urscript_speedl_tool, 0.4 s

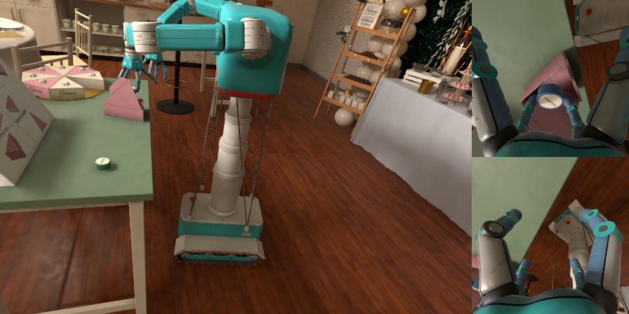R -357 468 1441, -3 98 -20, 100 3 -2, 105, tips 0 -60 123, 59 0 123, 0 59 123, -60 0 123. L -374 441 1175, -1 100 -7, 79 5 61, 122, tips 0 98 106, 99 0 106, 0 -38 124, -37 0 124. Base. Camera 1346, 8 52 85, 99 -15 0

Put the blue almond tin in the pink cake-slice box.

speedl(in_tool([0.004, 0.001, 0.002, -0.02, 0.06, 0.01]), a=5) # right
rq_move(41) # right
set_thumb([0.000, 0.000, 0.000]) # right
set_index([0.000, 0.000, 0.000]) # right
set_middle([0.000, 0.000, 0.000]) # right
set_ring([0.000, 0.000, 0.000]) # right
speedl(in_tool([-0.066, -0.030, 0.059, 0.03, -0.04, 0.01]), a=5) # left
rq_move(38) # left
set_thumb([0.000, 0.000, 0.000]) # left
set_index([0.000, 0.000, 0.000]) # left
set_middle([0.000, 0.000, 0.000]) # left
set_ring([0.000, 0.000, 0.000]) # left
set_base([0.000, 0.000, 0.000])
